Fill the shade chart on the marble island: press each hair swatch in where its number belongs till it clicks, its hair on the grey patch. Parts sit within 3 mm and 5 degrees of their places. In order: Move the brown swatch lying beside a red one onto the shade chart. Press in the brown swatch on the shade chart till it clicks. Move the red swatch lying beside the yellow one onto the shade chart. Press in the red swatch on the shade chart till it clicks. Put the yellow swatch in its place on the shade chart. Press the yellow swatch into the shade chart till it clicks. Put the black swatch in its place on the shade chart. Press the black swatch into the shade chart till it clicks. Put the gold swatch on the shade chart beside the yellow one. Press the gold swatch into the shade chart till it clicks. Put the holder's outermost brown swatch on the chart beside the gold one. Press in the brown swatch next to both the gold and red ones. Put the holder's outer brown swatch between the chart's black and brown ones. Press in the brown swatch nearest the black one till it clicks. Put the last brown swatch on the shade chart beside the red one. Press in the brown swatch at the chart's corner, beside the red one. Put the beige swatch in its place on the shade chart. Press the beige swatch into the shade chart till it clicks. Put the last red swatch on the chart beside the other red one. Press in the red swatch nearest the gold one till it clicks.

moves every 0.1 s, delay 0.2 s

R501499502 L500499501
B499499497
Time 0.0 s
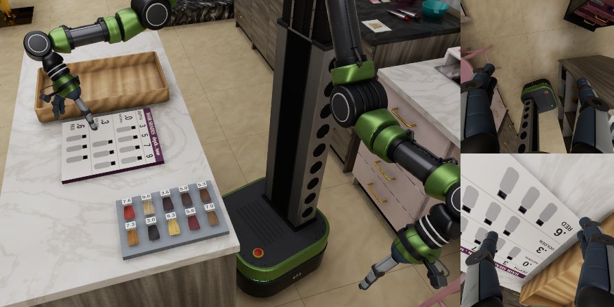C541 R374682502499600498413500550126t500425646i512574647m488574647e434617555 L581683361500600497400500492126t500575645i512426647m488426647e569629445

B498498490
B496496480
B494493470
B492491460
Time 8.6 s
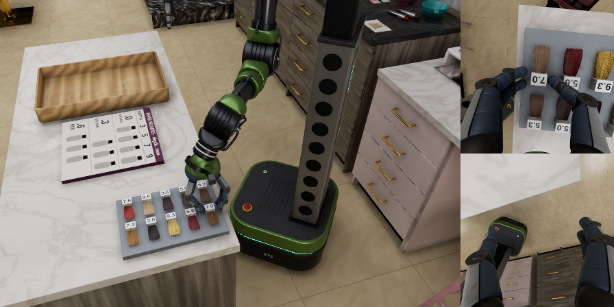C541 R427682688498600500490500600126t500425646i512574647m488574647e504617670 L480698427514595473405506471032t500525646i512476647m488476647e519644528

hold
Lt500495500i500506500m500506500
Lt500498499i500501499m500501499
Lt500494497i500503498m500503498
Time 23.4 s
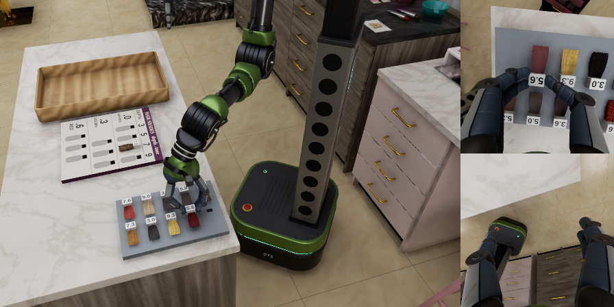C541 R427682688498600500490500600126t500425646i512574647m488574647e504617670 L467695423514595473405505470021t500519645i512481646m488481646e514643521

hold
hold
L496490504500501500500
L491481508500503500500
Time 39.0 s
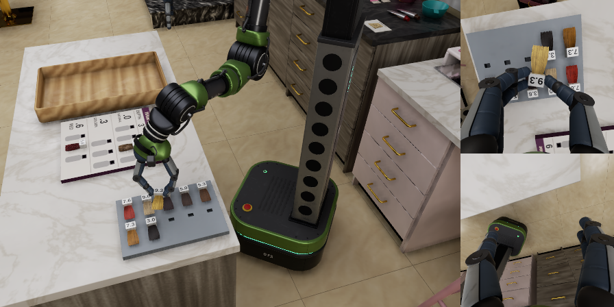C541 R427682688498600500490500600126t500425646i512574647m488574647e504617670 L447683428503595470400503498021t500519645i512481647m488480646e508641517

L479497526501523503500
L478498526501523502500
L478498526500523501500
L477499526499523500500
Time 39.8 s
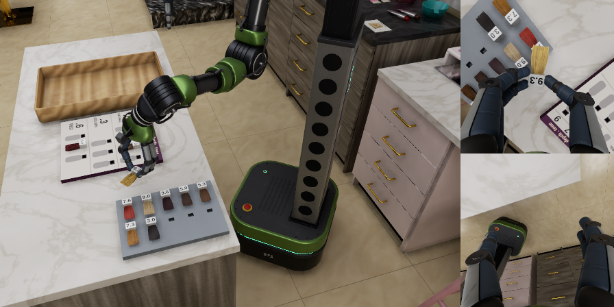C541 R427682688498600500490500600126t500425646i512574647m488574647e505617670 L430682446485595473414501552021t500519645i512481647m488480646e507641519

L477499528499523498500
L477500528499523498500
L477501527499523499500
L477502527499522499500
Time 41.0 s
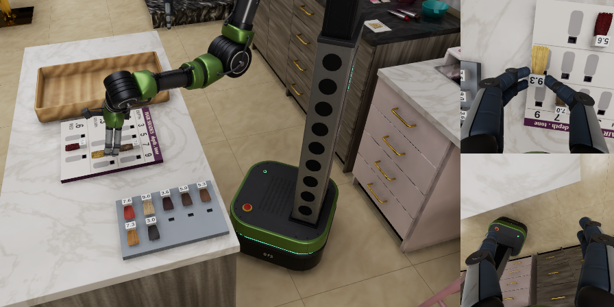C541 R427682688498600500490500600126t500425646i512574647m488574647e505617670 L405688473474595484468507594021t500519645i512481647m488480646e495638518

L501506501
L501503501
hold
hold
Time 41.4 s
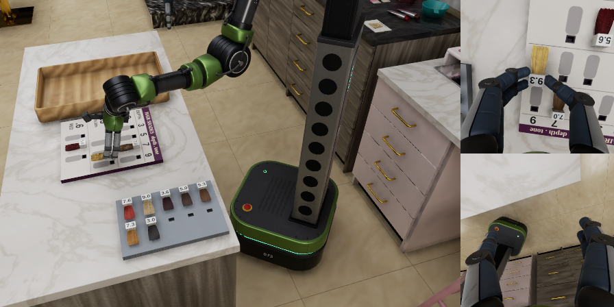C541 R427682688498600500490500600126t500425646i512574647m488574647e505617670 L404691474474595484468507594021t500519645i512481647m488480646e494638518

hold
L501505501
L501510502
L501512502
L501511501
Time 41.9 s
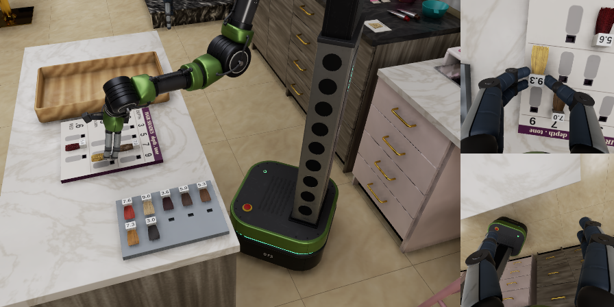C541 R427682688498600500490500600126t500425646i512574647m488574647e505617670 L404692474473595484468507594021t500519645i512481647m488480646e494638518

L501508501
L501506501
L501505501
L501505500
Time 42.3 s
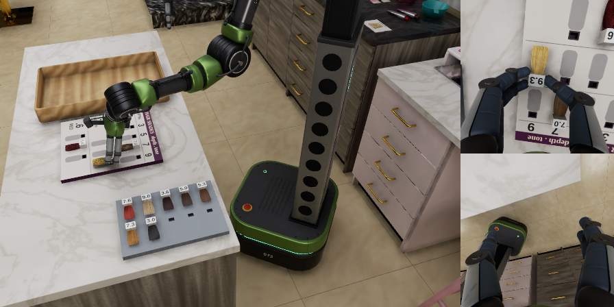C541 R427682688498600500490500600126t500425646i512574647m488574647e505617670 L404697474474595484468507594021t500519645i512481647m488480646e494638518

L501503500
hold
Li500509497m500507498
Lt500491497i500511496m500508497
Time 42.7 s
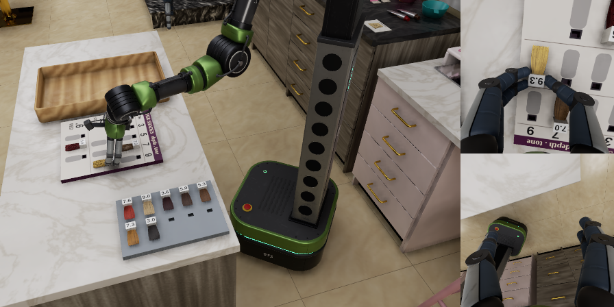C541 R427682688498600500490500600126t500425646i512574647m488574647e505617670 L404698475473595484468507594021t500519645i512481647m488480646e494638518

Lt500489497m500509497
Lt500492497i500508497m500507498
Lt500497499i500503499m500502499
Lt500501500i500499500m500499500
Lt500502500i500498500m500497500
Lt500503500i500496500m500496500
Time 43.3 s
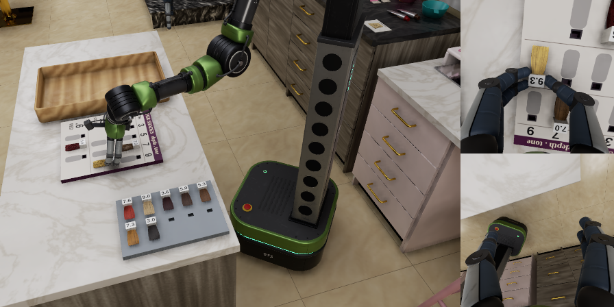C541 R427682688498600500490500600126t500425646i512574647m488574647e505617670 L404698474473595484468507594022t500519645i512480646m488479646e494638518

Lt500503500
Lt500503500
Lt500503500
L501498501
L501490501t500502500
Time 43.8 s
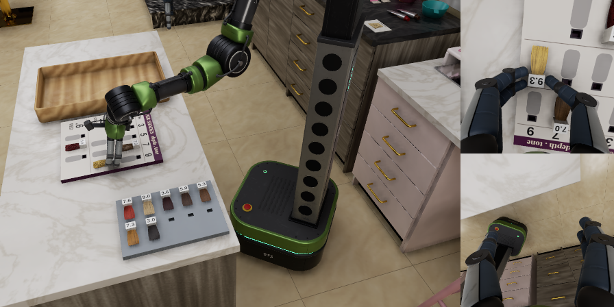C541 R427682688498600500490500600126t500425646i512574647m488574647e505617670 L404699474473595484468507594029t500522645i512476646m488476646e494638518

L501482501
L497482505502501501500m500501500
L493488509504502501500
L491495512505503502500t500501501m500500501
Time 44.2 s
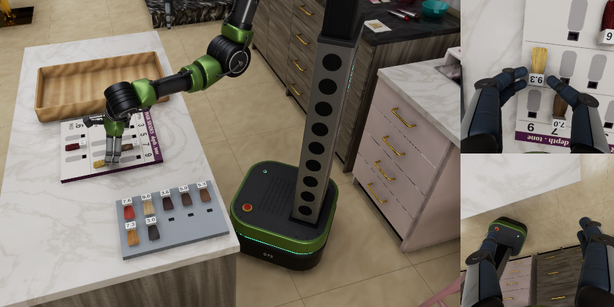C541 R427682688498600500490500600126t500425646i512574647m488574647e505617670 L404695475473595484468507594031t500524645i512476646m488476646e494638518

L491500511505503502500
L494504508
L498508504
L501512502
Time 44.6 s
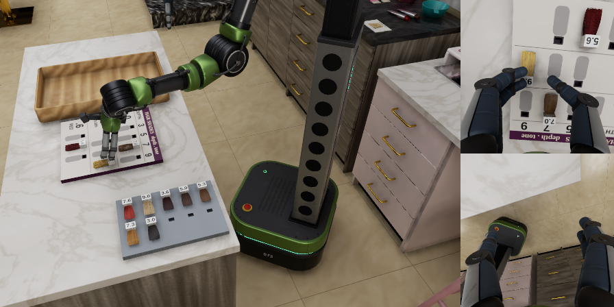C541 R427682688498600500490500600126t500425646i512574647m488574647e505617670 L401694478471595490470502595032t500525645i512476646m488476647e492637518

L502515501
L502518502
L502520502
Lm500499504
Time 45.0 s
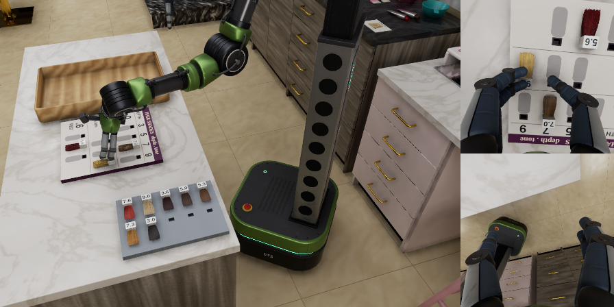C541 R427682688498600500490500600126t500425646i512574647m488574647e505617670 L400695478470595490471501596031t500525646i512476646m488477644e491637517

L502518503m500498505
hold
L502518503m500497506
Lm500497507
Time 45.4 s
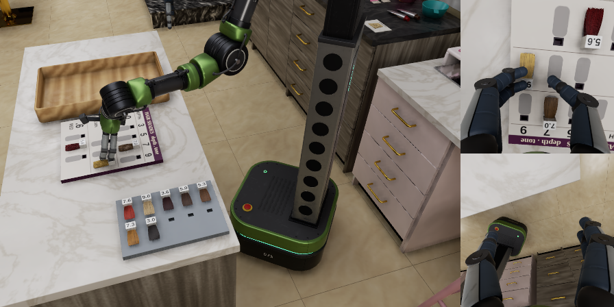C541 R427682688498600500490500600126t500425646i512574647m488574647e504617670 L400695478471595488471503596031t500525646i512476646m488477643e491637517

L502516503
L502506503m500496508
L502495503m500497505
L504485499503497501500
L506476493503492501500
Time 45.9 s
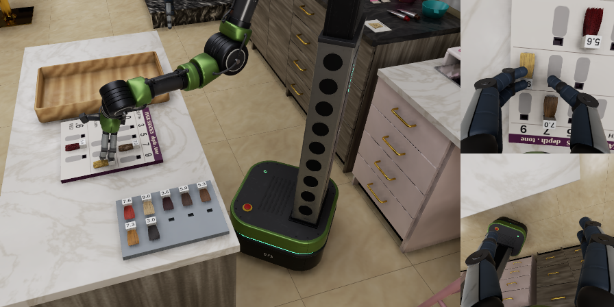C541 R427682689498600500490500600126t500425646i512574647m488574647e504617670 L400695479471595488471503596031t500525646i512476646m488477645e491637517

L512471485501486501500m500501499
L518474480500481501500m500501498
L521481475499478501500m500501498
L521487473500477501500
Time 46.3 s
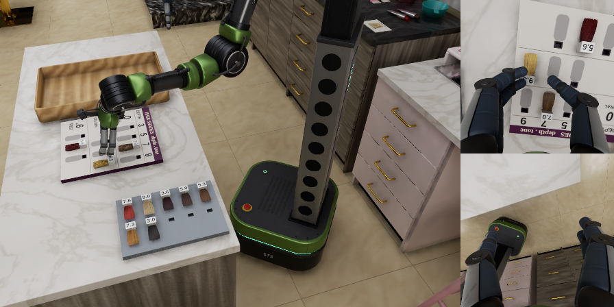C541 R426682688498600500490500600126t500425646i512574647m488574647e505618670 L401688477472595489463500593032t500525646i512476646m488475649e493638518

L520491470500477501500
L520494470501477501500
L522496469501478501500
L523497469501478502500
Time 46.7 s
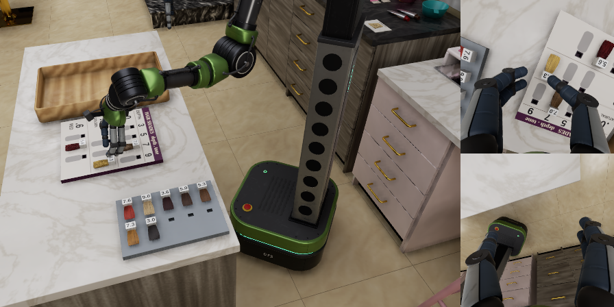C541 R427682688498600500490500600126t500425646i512574647m488574647e505617670 L408683467475595481440500580032t500525646i512476646m488476647e498639519

L523498469501478502500
L523499469501477502500
L522499469501477501500
L522499470500477500500
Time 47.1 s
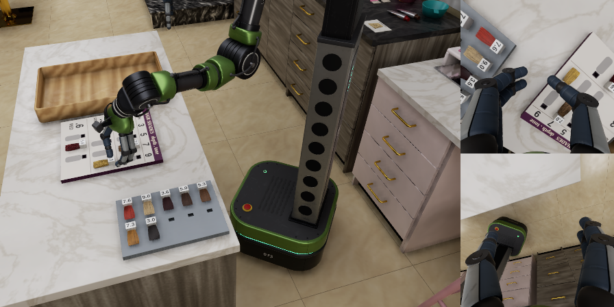C541 R427682688498600500490500600126t500425646i512574647m488574647e505617670 L416682455479595477420497560032t500525646i512476646m488476647e502640519

L521499470500477500500
L521499470500477499500
L521499471499477498500
L520499471499477497500
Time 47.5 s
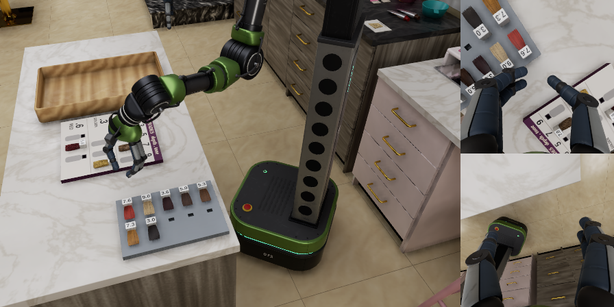C541 R427682688498600500490500600126t500425646i512574647m488574647e505617670 L423682444486595473407496535032t500525646i512476646m488476647e504640518

L520500472499478496500
L519501472499478496500
L519502472499478496500
L519503472499478496500
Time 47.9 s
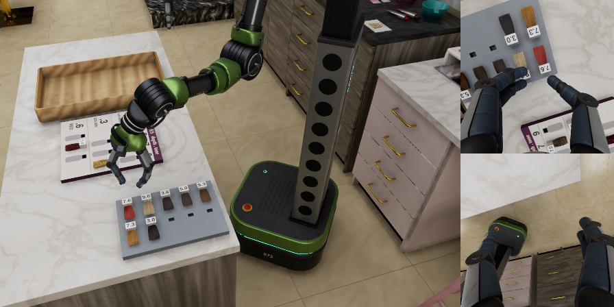C541 R427682688498600500490500600126t500425646i512574647m488574647e505617670 L429682435496595471401499511032t500525646i512476646m488476647e503640515

L519505473499479497500
L518507475499481498500
L517512478500487499500
L515515480
